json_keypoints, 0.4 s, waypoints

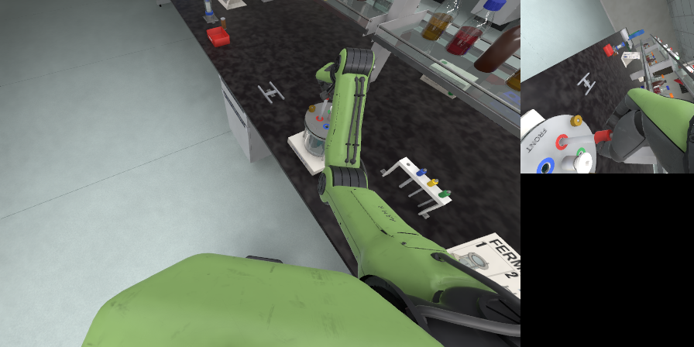R 714 -151 1135, 25 -36 -90, 84 55 2, 7, tips 15 31 124, 16 59 126, 7 45 62, -10 43 56. Base. Camera 115 9 1589, 48 6 -87, 13 -99 0
{"arm": {"points": [683.2, -108.1, 1242.8, 702.6, -158.2, 1134.7, 724.9, -143.5, 1135.2], "thumb": [15.1, 30.6, 124.2], "index": [15.9, 59.4, 125.6], "middle": [6.6, 45.2, 62.2], "ring": [-10.1, 43.0, 55.7]}, "base": [0.0, 0.0, 0.000]}

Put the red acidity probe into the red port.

{"arm": {"points": [684.6, -108.4, 1174.3, 705.4, -156.7, 1066.0, 722.1, -145.7, 1066.1], "thumb": [17.0, 49.1, 118.4], "index": [18.8, 41.6, 118.7], "middle": [6.6, 45.2, 62.1], "ring": [-10.0, 43.1, 55.6]}, "base": [0.0, 0.0, -0.001]}
